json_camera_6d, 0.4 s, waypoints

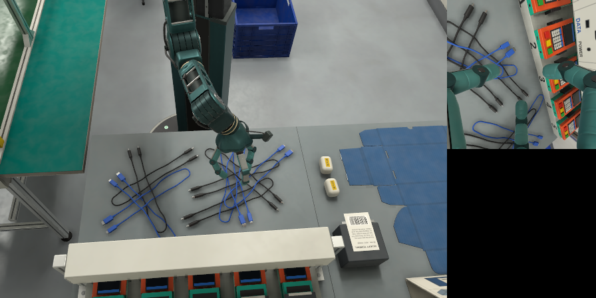R 43 73 1013, 14 87 46, -67 43 -61, 63, tips 0 -40 147, 34 20 147, -35 20 147. Base. Camera 1086, 4 -52 -85
{"arm": {"position": [0.043, 0.073, 1.013], "rotation": [0.734, 0.224, -0.642, -0.665, 0.430, -0.611], "gripper": 0.063, "thumb": [0.000, -0.040, 0.147], "index": [0.034, 0.020, 0.147], "middle": [-0.035, 0.020, 0.147]}, "base": [0.000, 0.000, 0.000]}

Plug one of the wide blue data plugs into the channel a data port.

{"arm": {"position": [0.036, 0.150, 1.117], "rotation": [0.754, 0.200, -0.626, -0.638, 0.452, -0.623], "gripper": 0.064, "thumb": [0.000, -0.040, 0.147], "index": [0.034, 0.020, 0.147], "middle": [-0.035, 0.020, 0.147]}, "base": [0.000, 0.000, 0.001]}
